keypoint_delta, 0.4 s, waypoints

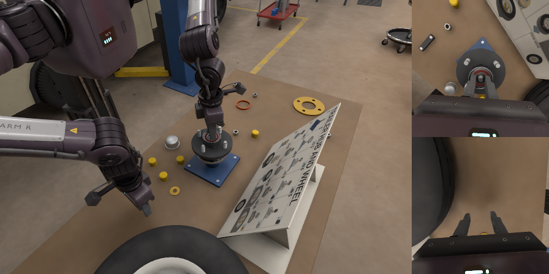R -204 592 321, 0 100 0, -74 0 68, 46. L 0 504 521, 0 100 0, 19 0 -98, 20. Base. Camera 664, -3 71 71, 100 4 0

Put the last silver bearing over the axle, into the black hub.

R500500500501500501500500500 L500509500501499500501500500 B499500500
